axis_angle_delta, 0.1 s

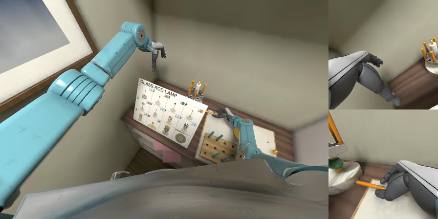R 482 -436 24, 43 58 -69, 80 -60 0, 10, tips 15 29 124, 15 65 125, 6 43 74. L 656 -57 355, 10 -11 -99, -80 58 -15, 96, tips 15 12 123, 21 -106 124, 4 -106 125. Base. Camera 99 -10 701, 57 -8 -82, -14 -99 0

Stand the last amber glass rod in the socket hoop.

right position: 0.0 0.0 -0.5; rotation: -0.73 0.66 0.17 0.1; thumb: 0.0 0.0 0.0; index: 0.0 0.0 0.0; middle: 0.0 0.0 0.0
left position: 0.0 0.0 0.0
base: 0.0 0.0 0.0
